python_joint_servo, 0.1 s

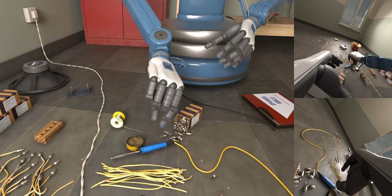R joints 27 19 -62 57 143 24 -117, 792 -151 112, 42 -22 -88, 83 50 27, 23, tips 21 35 177, 21 97 178, 9 62 105, -14 57 94, -30 56 84. L joints -17 26 -30 104 18 -14 61, 486 31 259, 16 -80 -57, -98 -20 0, 136, tips 21 15 175, 30 -148 177, 6 -149 178, -18 -150 173, -40 -147 146. Torso joints 40. Camera 1356 -99 480, -87 -14 -46, -17 99 1
right.servo_j([0.476, 0.333, -1.085, 0.993, 2.491, 0.425, -2.039])
right.gripper.move(0.023)
right.move_thumb(0.021, 0.035, 0.177)
right.move_index(0.021, 0.097, 0.178)
right.move_middle(0.009, 0.062, 0.105)
right.move_ring(-0.014, 0.057, 0.094)
right.move_little(-0.030, 0.056, 0.084)
left.servo_j([-0.292, 0.447, -0.530, 1.819, 0.317, -0.242, 1.067])
left.gripper.move(0.136)
left.move_thumb(0.021, 0.015, 0.175)
left.move_index(0.030, -0.148, 0.177)
left.move_middle(0.006, -0.149, 0.178)
left.move_ring(-0.018, -0.150, 0.173)
left.move_little(-0.040, -0.147, 0.146)
torso.move(0.040)

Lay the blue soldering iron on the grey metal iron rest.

right.servo_j([0.474, 0.334, -1.082, 0.993, 2.487, 0.424, -2.035])
right.move_thumb(0.021, 0.036, 0.176)
right.move_index(0.022, 0.097, 0.178)
right.move_middle(0.009, 0.062, 0.106)
left.servo_j([-0.291, 0.447, -0.531, 1.817, 0.318, -0.241, 1.067])
